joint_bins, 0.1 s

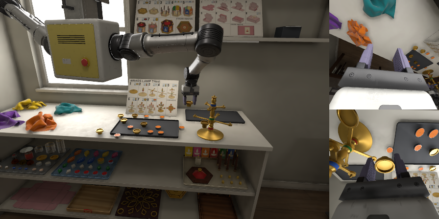R joints 53 103 -87 128 74 -59 4, 253 -494 226, 1 0 -100, -43 90 0, 47. L joints 8 126 -30 134 106 -52 -117, 289 460 382, 0 0 -100, 60 -80 0, 52. Torso joints 581. Base. Camera -802 -692 570, 89 30 -35, 32 -95 1

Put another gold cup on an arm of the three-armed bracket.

127 137 131 120 140 129 105 112 128 128 128 128 128 128 128 142 128 128 128 128
